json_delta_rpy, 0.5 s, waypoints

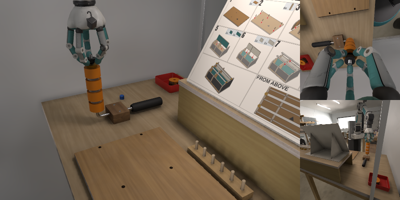R 563 -114 224, 0 0 -100, 27 96 0, 36, tips 0 -26 146, 25 -8 146, 15 21 146, -15 21 146, -25 -8 146. Base. Camera -80 -498 455, 85 27 -45, 30 -96 0

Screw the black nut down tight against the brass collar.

{"arm": {"position": {"x": 0.0, "y": 0.1, "z": -0.8}, "rotation": {"roll": 0.1, "pitch": 0.2, "yaw": 60.5}, "grip": 0.18, "thumb": {"thumb_x": 0.0, "thumb_y": 4.0, "thumb_z": 0.0}, "index": {"index_x": -4.0, "index_y": 1.0, "index_z": 0.0}, "middle": {"middle_x": -2.0, "middle_y": -3.0, "middle_z": 0.0}, "ring": {"ring_x": 3.0, "ring_y": -4.0, "ring_z": 0.0}, "little": {"little_x": 4.0, "little_y": 1.0, "little_z": 0.0}}, "base": {"forward": 0.1, "left": 0.0, "turn_left": 0.0}}
